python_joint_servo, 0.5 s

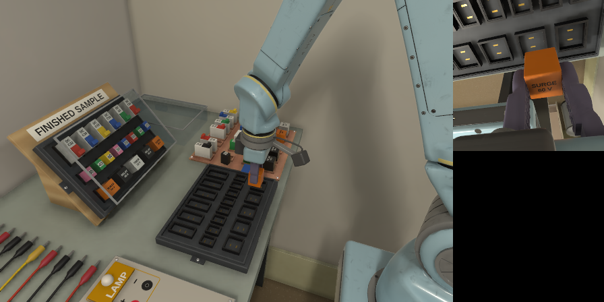R joints 19 22 -5 133 -4 30 -36, 390 -138 939, 0 0 -100, 3 -100 0, 27. Torso joints 532. Base. Camera 265 350 1351, 30 -77 -57, -93 -37 1
arm.servo_j([0.332, 0.376, -0.079, 2.322, -0.062, 0.521, -0.628])
arm.gripper.move(0.027)
torso.move(0.532)
base.move(0.000, 0.000, 0.000)

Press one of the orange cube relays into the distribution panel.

arm.servo_j([-0.009, 0.364, -0.075, 2.419, -0.022, 0.420, -0.273])
arm.gripper.move(0.019)
